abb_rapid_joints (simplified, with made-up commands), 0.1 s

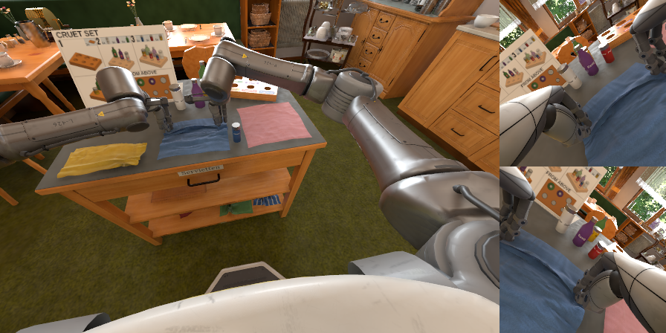R joints 79 32 -60 86 -129 83 -117, 684 18 847, 0 0 -100, 100 6 0, 0, tips 18 46 133, 26 57 136, 7 64 135, -11 56 131. L joints 67 62 -67 116 50 -73 71, 682 210 847, 0 0 -100, -100 4 0, 0, tips 18 -45 133, 26 -57 136, 6 -55 135, -11 -57 132. Torso joints 562. Base. Camera 130 -11 1254, 61 -10 -79, -17 -99 0
T_ROB_R: MoveAbsJ [79.2,32.2,-60.2,85.8,-129.4,82.8,-117.1], v10, fine, tool0;
T_ROB_R: g_MoveTo 0.0;
T_ROB_R: Set_thumb [17.9,45.9,132.8];
T_ROB_R: Set_index [26.5,56.9,136.5];
T_ROB_R: Set_middle [6.8,63.6,134.8];
T_ROB_R: Set_ring [-11.1,56.2,131.5];
T_ROB_L: MoveAbsJ [67.2,61.9,-67.2,116.2,49.8,-72.7,71.4], v10, fine, tool0;
T_ROB_L: g_MoveTo 0.0;
T_ROB_L: Set_thumb [17.7,-45.2,133.1];
T_ROB_L: Set_index [25.6,-57.0,136.0];
T_ROB_L: Set_middle [6.1,-54.6,134.9];
T_ROB_L: Set_ring [-11.0,-56.6,131.7];
Set_torso [562.3];
Set_base [0.0,0.0,0.0];

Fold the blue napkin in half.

T_ROB_R: MoveAbsJ [79.5,31.4,-60.3,84.2,-129.4,82.2,-117.8], v80, fine, tool0;
T_ROB_R: g_MoveTo 42.4;
T_ROB_R: Set_thumb [12.9,16.9,133.8];
T_ROB_R: Set_index [27.5,82.9,137.5];
T_ROB_R: Set_middle [6.8,83.6,135.8];
T_ROB_R: Set_ring [-11.1,82.2,132.5];
T_ROB_L: MoveAbsJ [67.4,61.6,-67.2,115.4,50.1,-72.1,70.4], v40, fine, tool0;
T_ROB_L: g_MoveTo 44.2;
T_ROB_L: Set_thumb [12.7,-16.2,134.1];
T_ROB_L: Set_index [26.6,-86.0,138.0];
T_ROB_L: Set_middle [6.1,-85.6,137.9];
T_ROB_L: Set_ring [-11.0,-84.6,132.7];
Set_base [0.0,0.1,0.0];
